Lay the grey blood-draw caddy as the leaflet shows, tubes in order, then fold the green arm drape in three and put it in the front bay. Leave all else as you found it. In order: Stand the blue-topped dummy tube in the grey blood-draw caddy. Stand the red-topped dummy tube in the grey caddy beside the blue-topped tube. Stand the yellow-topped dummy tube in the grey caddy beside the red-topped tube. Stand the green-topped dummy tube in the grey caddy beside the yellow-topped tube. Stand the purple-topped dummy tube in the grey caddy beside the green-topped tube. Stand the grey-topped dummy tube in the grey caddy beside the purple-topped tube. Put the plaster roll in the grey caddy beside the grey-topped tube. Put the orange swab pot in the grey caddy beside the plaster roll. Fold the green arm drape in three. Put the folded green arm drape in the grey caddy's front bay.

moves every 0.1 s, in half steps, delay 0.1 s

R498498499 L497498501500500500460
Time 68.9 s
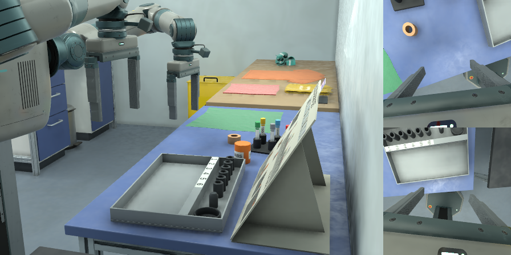C516 R453563508500600500450500414128e420509431 L491590611500600500450500414128e458515688

L503492499500500500460
L513484498500500500460
R496498500 L540480495500506500460e513452478
L573484494500516500460e525434461
L605492492501526498484
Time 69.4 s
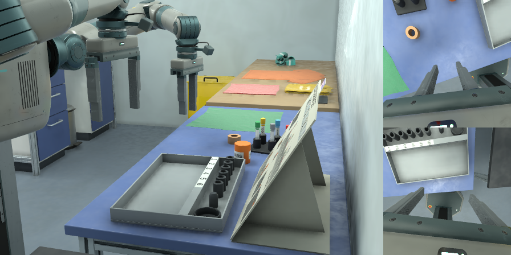C516 R453563508500600500450500414128e420509431 L496587610499600500448500414041e459512687

L623498489501532498500
L633502487499536497500
L634504488498536499500
L634504488499538497500
L634502488499538497500
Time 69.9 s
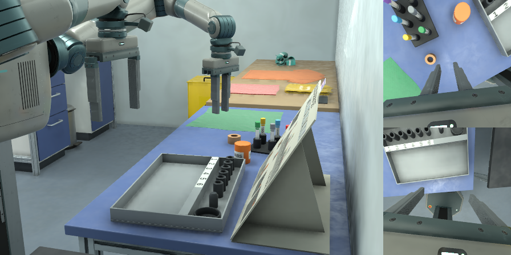C516 R453563508500600500450500414128e420509431 L523588608499600500429499430035e470499673

L635502487499538497500
L634502488499538497500e567496405
L632504489499536497500
L624502490500534496500
L605502492500528496500
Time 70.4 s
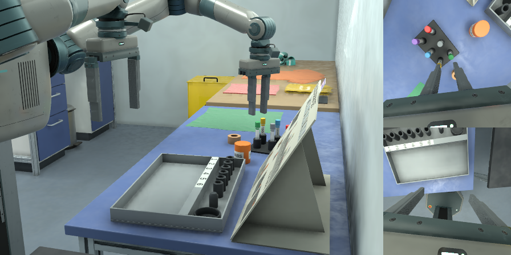C516 R453563508500600500450500414128e420509431 L553589606499600500412499453035e484497654

L577500494499522497500
L546498497499514497500
hold
hold
hold
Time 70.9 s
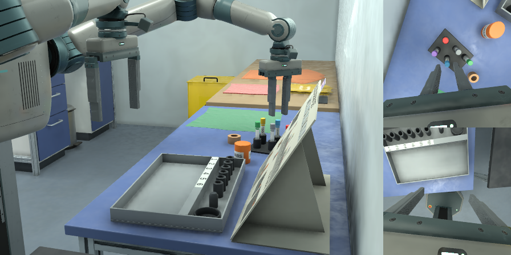C516 R453563508500600500450500414128e420509431 L567590605499600500406499465035e492501642

hold
hold
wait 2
L496494500
hold
L496494500
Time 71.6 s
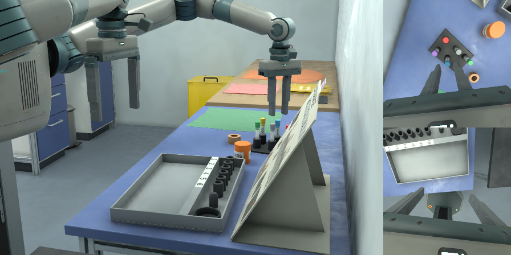C516 R453563508500600500450500414128e420509431 L567590605500600500407500465035e492500642

hold
L496496500
hold
L496498500
L497506498
L497516498
L497528498
L498536496
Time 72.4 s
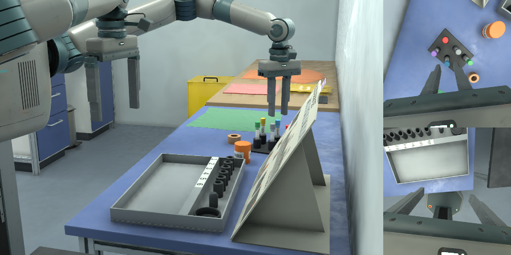C516 R453563508500600500450500414128e420509431 L566591605500600500407500464035e492501642

L498536496
L497528498
L497516498
hold
hold
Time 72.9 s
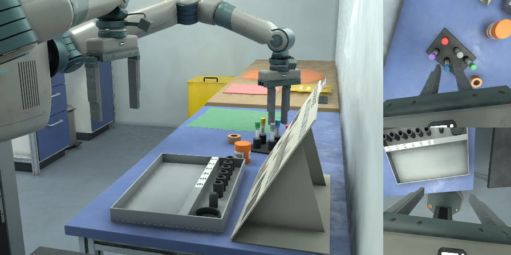C516 R453563508500600500450500414128e420509431 L566598604500600500407500465035e494504642

hold
L498496499500500500477
hold
hold
hold
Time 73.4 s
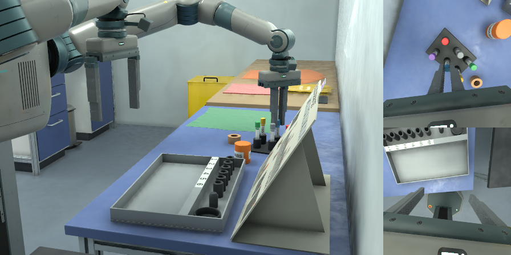C516 R453563508500600500450500414128e420509431 L567598604500600500407500465015e494504641

L496494500
L496482500501500498495
L496464500
L496434500
L495408497
L484390484
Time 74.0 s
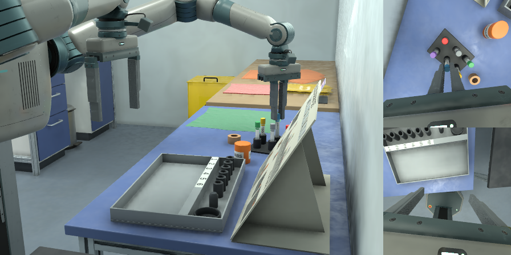C516 R453563508500600500450500414128e420509431 L566591604501600500407501465015e493502642

L469390466
L447416441
L429448419499500502500
L417476405
L412490397
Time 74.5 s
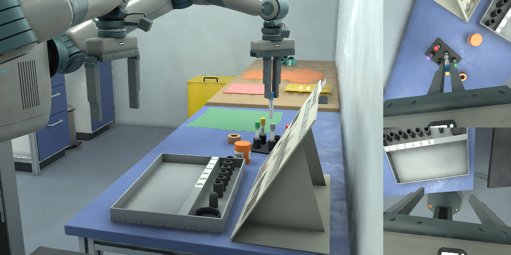C516 R453563508500600500450500414128e420509431 L557573593501600500407501464015e488491642

L410496396
L411496395
L410498396e499464451
L410500396e500466444
L411504399e509486449
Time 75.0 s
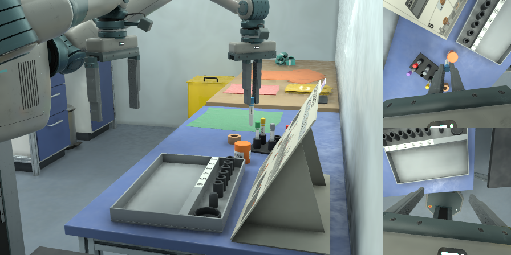C516 R453563508500600500450500414128e420509431 L539573570500600500407501464015e486483635

L415514404e515498451
L433542421e521512452
L453566445e525520454
L473570470e523526469
L487554487e518522481
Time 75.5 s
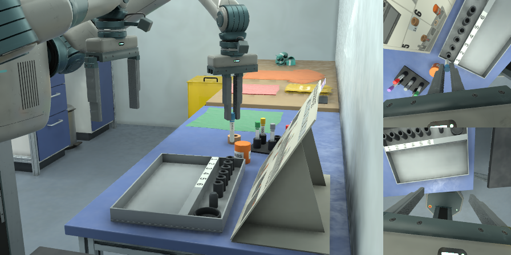C516 R453563508500600500450500414128e420509431 L524581553500600500407500464015e489481625

L495530497e512516491
hold
hold
hold
L497506498
L498518496
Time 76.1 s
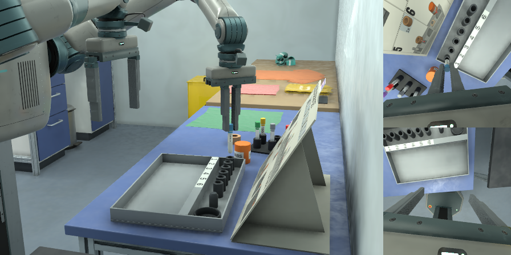C516 R453563508500600500450500414128e420509431 L523587552500600500407500464015e491484623

L497536498
L498550499501500498500
L498552499
L498546499
L498528499
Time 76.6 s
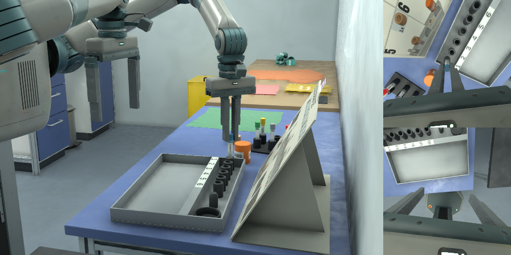C516 R453563508500600500450500414128e420509431 L523595552500600500407500464015e493487620

hold
hold
hold
hold
L497500501500500500521
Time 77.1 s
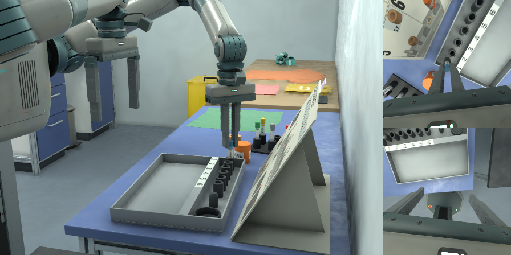C516 R453563508500600500450500414128e420509431 L524598552501600500407501464015e494488620

hold
hold
hold
L497494498
L497484498
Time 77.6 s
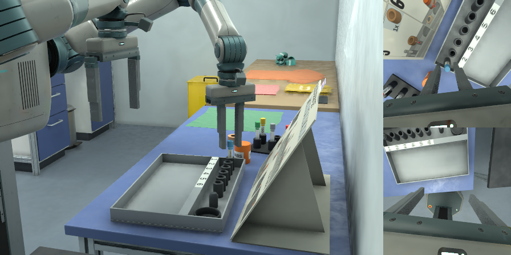C516 R453563508500600500450500414128e420509431 L523599552501600500407501465036e494489620

L500470500
L509448508
L524434519
L549442538
L573464557
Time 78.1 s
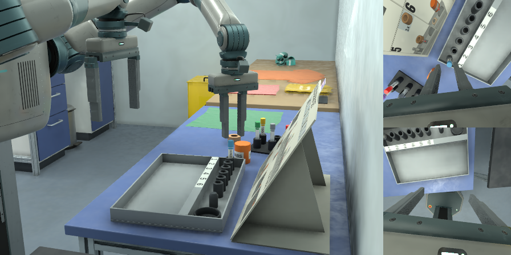C516 R453563508500600500450500414128e420509431 L526590554501600500407501465036e492486622

L591486570
L598500574
L598504574
L596504573
L596504573
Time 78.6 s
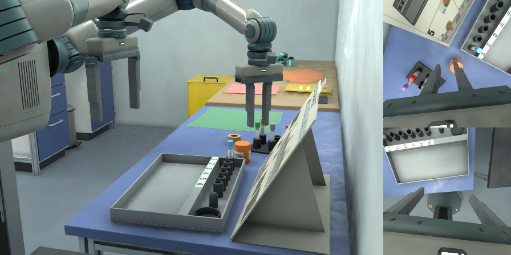C516 R453563508500600500450500414128e420509431 L549588570500600500407500465036e494493630

L596504573
L591504570
L582504562501500498500
L562502548
L542500531
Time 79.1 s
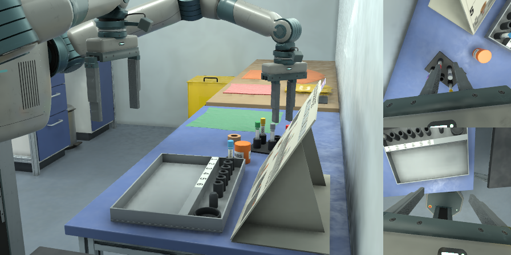C516 R453563508500600500450500414128e420509431 L567590584500600500407500464036e497500630

L522498518
hold
hold
hold
L497506498
L497514498
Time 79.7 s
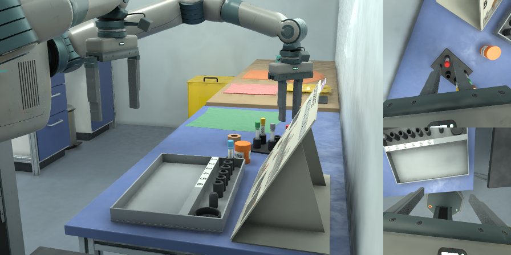C516 R453563508500600500450500414128e420509431 L572590588500600500407500465036e498503628

L497528498
L497536501
L497536501
L497528501
L497516498
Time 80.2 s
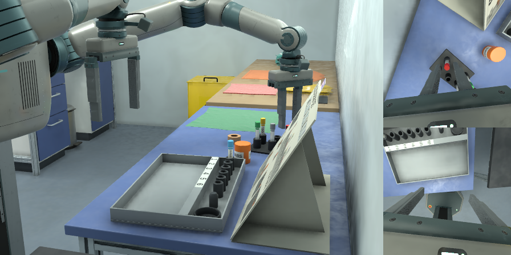C516 R453563508500600500450500414128e420509431 L572596587500600500407500465036e499506628

hold
hold
hold
L497496501500500500476
hold
hold
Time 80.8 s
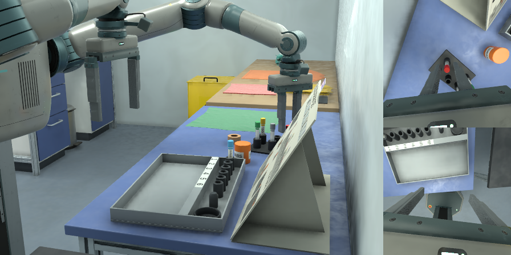C516 R453563508500600500450500414128e420509431 L571598587500600500407500465036e499507628

hold
L496494500
L496482500500500500495
L497464498
L497434498
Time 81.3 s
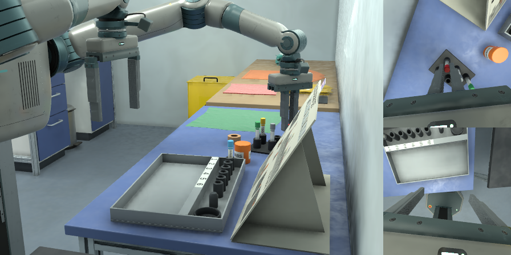C516 R453563508500600500450500414128e420509431 L571597587500600500407500464015e499506628

L495408497
L482390487
L463392472
L438416447
L417448428
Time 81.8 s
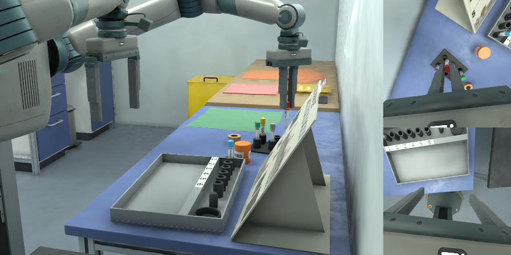C516 R453563508500600500450500414128e420509431 L568577584501600500407501464015e496498629

L404476418
L400490414
L397498411
L397498411
L397498411
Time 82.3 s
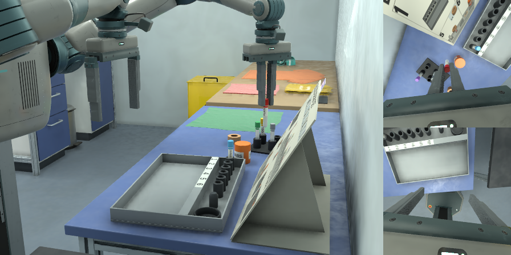C516 R453563508500600500450500414128e420509431 L548573566501600501407501465015e492487628

L397500411
L397506411e503488460
L401516416e508498458
L420542435e515512458
L444566453e521522461
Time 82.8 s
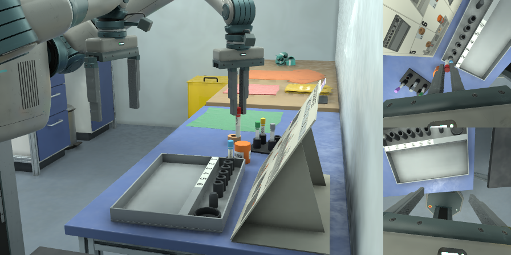C516 R453563508500600500450500414128e420509431 L526575547501600501407501464015e490482621

L470570476
L487554490
L495530497
hold
hold
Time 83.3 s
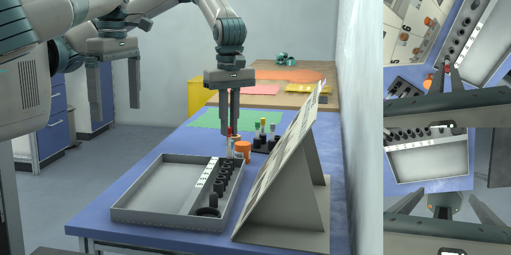C516 R453563508500600500450500414128e420509431 L522587542500600500407500464015e493486616

hold
L497498501
hold
L496504502
L496514502
L496532502
L497548501
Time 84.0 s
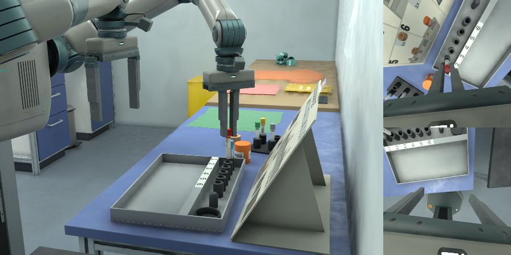C516 R453563508500600500450500414128e420509431 L521588543500600500406500465015e494486616

L498552499
L498546499
L498528499
L497512501
hold
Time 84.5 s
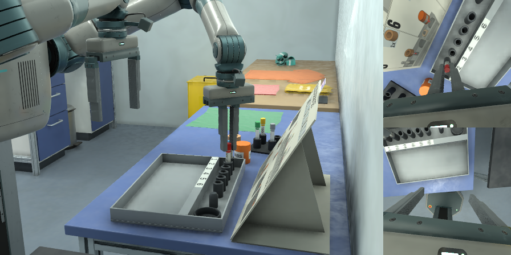C516 R453563508500600500450500414128e420509431 L521598543500600500407500464015e496490614

hold
hold
L498500499500500500520
hold
hold
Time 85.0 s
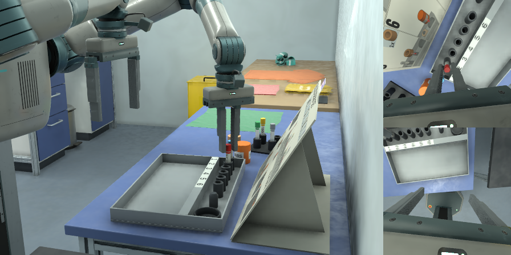C516 R453563508500600500450500414128e420509431 L521599543500600500407500465035e496491614

hold
L496494500
L496482500
L499466502
L505446515
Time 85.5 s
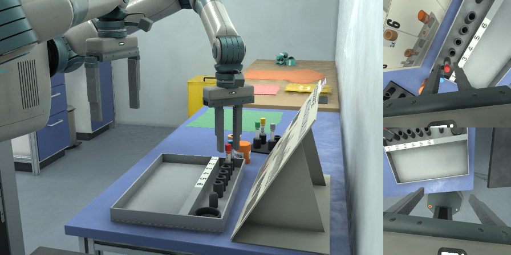C516 R453563508500600500450500414128e420509431 L521598543500600500407500465035e496490614

L515432534
L530442567
L545464594
L555488611
L558500615
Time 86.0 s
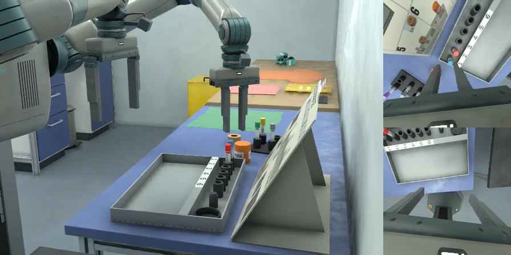C516 R453563508500600500450500414128e420509431 L528587555500600499406500465035e493488625

L557504617
L557502617
L557502617
L557502617
L557504617503498499500
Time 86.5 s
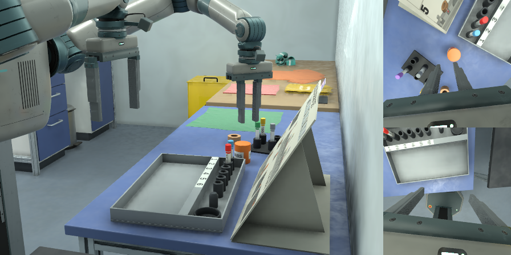C516 R453563508500600500450500414128e420509431 L541588581500600499406500465035e489494643

L558502615
L554502610
L548502600
L538500578
L526500555
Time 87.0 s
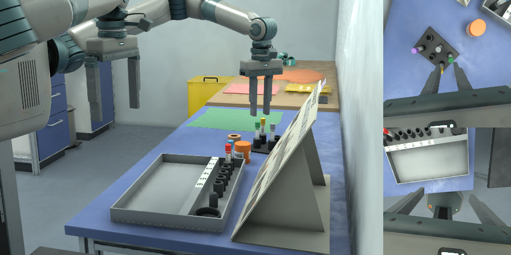C516 R453563508500600500450500414128e420509431 L553589605500600500407500464035e486501654

L513498529
L503498511
hold
hold
L498506499
L498516499
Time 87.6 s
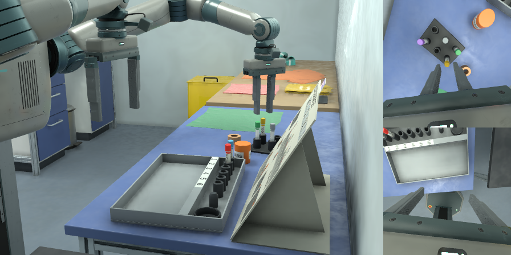C516 R453563508500600500450500414128e420509431 L555590611500600500407500464035e486502656

L498528499500502500500e509520496
L497536498
L497536498
L497528498
L497516498
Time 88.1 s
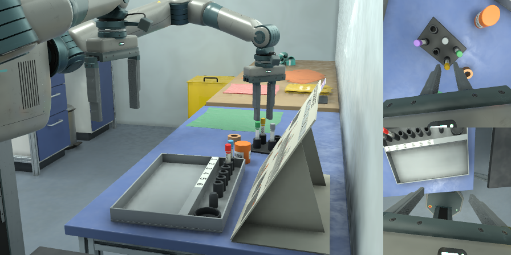C516 R453563508500600500450500414128e420509431 L556596611500600500406500465035e487505656

hold
L498498499
hold
hold
L497498501500500500477
hold
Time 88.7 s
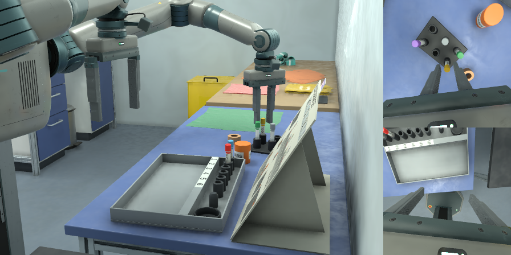C516 R453563508500600500450500414128e420509431 L556598610500600500406500465035e487506656

hold
hold
L497488498
L497474498501500498495
L497444498
L497412498
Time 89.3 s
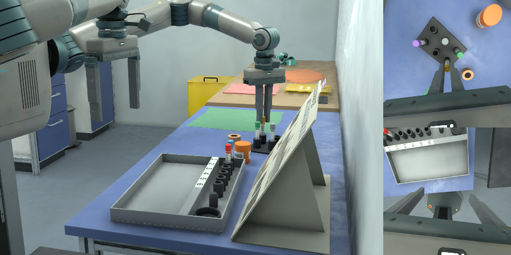C516 R453563508500600500450500414128e420509431 L556596610500600500406500465015e487506656

L491392488
L481386466
L466406436
L451438406
L439468387
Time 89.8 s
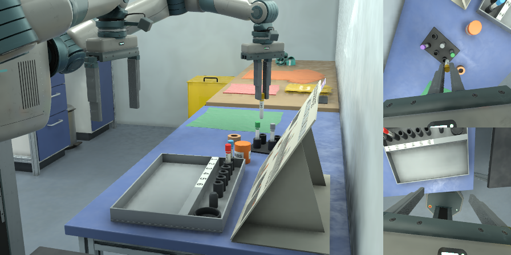C516 R453563508500600500450500414128e420509431 L552575603501600501406501465015e484497655

L435488378499500502500
L434494375
L435498374
L435498374
L435498374
